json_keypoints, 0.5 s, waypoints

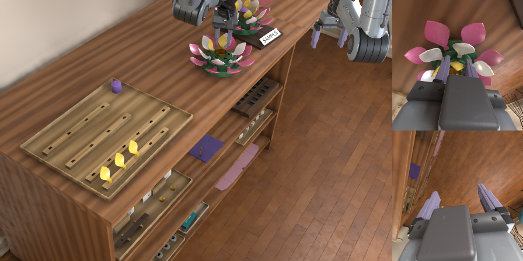R 273 -296 176, 0 0 -100, 0 -100 0, 94. L 445 53 85, 3 -1 -100, -25 -97 0, 36. Base. Camera -1085 437 1071, 71 -14 -69, -14 -99 6
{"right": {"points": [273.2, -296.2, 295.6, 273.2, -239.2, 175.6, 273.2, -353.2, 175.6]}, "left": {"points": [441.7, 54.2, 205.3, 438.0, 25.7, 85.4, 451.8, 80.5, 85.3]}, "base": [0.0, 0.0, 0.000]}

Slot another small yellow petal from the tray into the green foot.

{"right": {"points": [273.3, -296.4, 295.8, 273.3, -239.4, 175.8, 273.3, -353.4, 175.8]}, "left": {"points": [443.8, 53.7, 198.7, 439.4, 30.0, 78.8, 451.1, 76.0, 78.7]}, "base": [-0.1, 0.0, 0.000]}
